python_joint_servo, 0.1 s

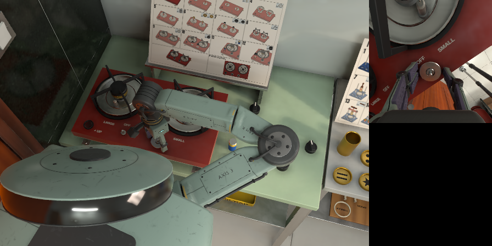R joints 51 107 -75 143 -68 85 -55, 480 116 840, 0 0 -100, -53 -85 0, 58. Torso joints 571. Base. Camera 32 -237 1918, 43 24 -87, 41 -91 -5
arm.servo_j([0.893, 1.866, -1.309, 2.493, -1.184, 1.488, -0.958])
arm.gripper.move(0.058)
torso.move(0.571)
base.move(0.000, 0.000, 0.000)

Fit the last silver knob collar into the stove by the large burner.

arm.servo_j([0.899, 1.870, -1.290, 2.488, -1.167, 1.498, -0.964])
